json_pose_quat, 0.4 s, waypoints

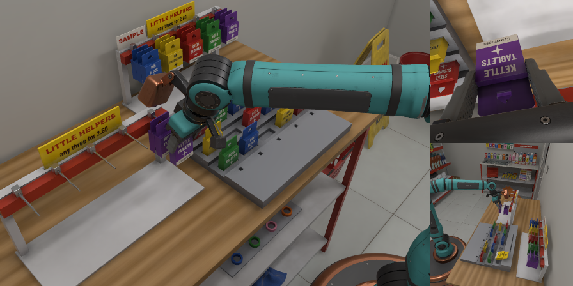R 665 70 187, 38 -13 -92, 33 94 0, 57. Camera 313 716 854, 28 -68 -68, -91 -40 2
{"arm": {"position": [0.665, 0.070, 0.187], "rotation": [0.203, 0.165, 0.965, -0.034], "gripper": 0.057}}

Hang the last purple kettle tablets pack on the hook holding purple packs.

{"arm": {"position": [0.689, 0.063, 0.181], "rotation": [0.202, 0.169, 0.964, -0.035], "gripper": 0.055}}
